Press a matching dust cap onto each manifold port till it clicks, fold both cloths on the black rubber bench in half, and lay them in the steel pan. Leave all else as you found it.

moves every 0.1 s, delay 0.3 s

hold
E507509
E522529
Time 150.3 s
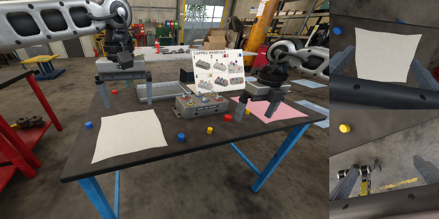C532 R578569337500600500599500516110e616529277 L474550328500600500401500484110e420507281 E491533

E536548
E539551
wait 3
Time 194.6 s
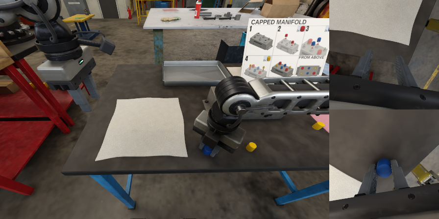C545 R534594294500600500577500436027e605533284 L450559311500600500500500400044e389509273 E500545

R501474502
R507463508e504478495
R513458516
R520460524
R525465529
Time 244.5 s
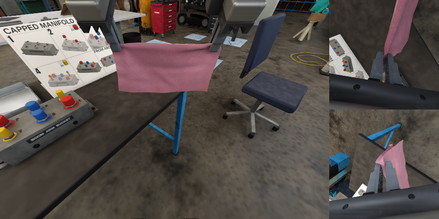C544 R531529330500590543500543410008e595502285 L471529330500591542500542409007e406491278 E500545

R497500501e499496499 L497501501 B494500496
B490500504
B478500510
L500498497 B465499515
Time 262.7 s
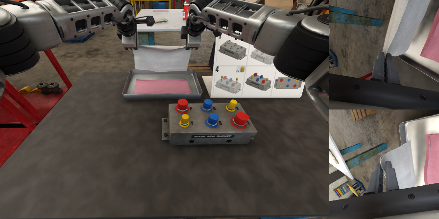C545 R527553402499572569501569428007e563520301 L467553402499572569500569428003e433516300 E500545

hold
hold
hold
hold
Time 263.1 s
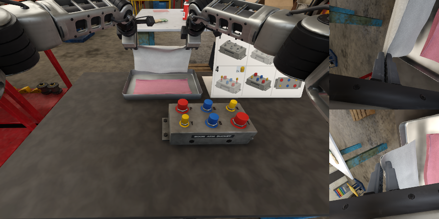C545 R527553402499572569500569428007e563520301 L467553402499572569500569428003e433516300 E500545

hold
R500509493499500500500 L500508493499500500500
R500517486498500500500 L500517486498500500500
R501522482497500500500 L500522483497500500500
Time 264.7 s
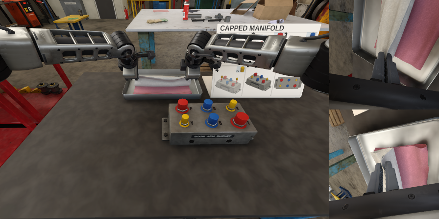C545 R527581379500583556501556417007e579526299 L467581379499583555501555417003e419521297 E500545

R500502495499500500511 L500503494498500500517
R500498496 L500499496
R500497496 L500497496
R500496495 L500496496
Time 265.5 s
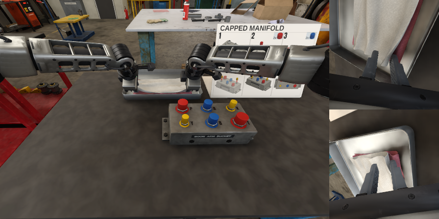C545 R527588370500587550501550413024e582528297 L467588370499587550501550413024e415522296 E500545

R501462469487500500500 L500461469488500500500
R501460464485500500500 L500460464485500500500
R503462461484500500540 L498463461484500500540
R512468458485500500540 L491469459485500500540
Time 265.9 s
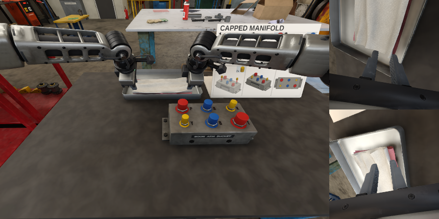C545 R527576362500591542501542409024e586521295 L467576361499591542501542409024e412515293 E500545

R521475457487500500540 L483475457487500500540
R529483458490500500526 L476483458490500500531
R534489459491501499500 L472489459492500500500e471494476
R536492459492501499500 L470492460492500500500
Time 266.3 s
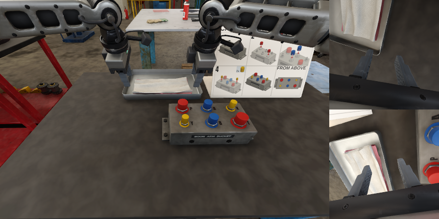C545 R531562345499598522501522402076e592514291 L465562344500598522501522402068e406508288 E500545

R537492459493500500500 L469492460492500500500
R537492460493500500500e532501469 L469492460492500500500
R535493462492501500500e528500469 L471492462493500500500
R529494468493501500500 L476494469494500500500
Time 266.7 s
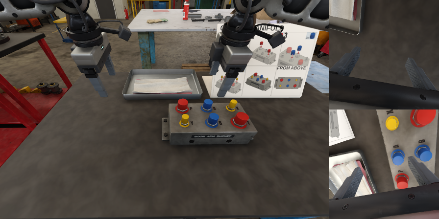C545 R545556327500599511500511401090e606514280 L453556327500599510501510401090e394507277 E500545

R521496476495500500500 L482496477495500500500
R511498488 L490498488
R504500496
L500500500
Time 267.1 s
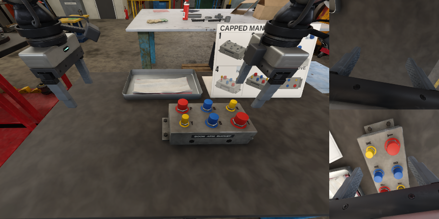C545 R558553313499600502500502400090e616515269 L442553313500600502500502400090e385510267 E500545

hold
hold
hold
hold
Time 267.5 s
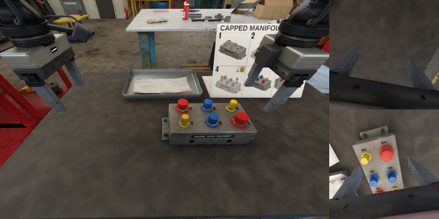C545 R560553310499600500500500400090e617515268 L440553310500600500500500400090e384510266 E500545

hold
hold
hold
hold
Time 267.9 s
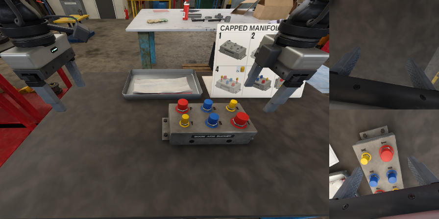C545 R560553310500600500500500400090e617515268 L440553310500600500500500400090e384510266 E500545

hold
hold
hold
hold
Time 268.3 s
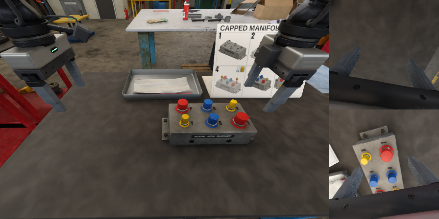C545 R560553310500600500500500400090e617515268 L440553310500600500500500400090e384510266 E500545

done
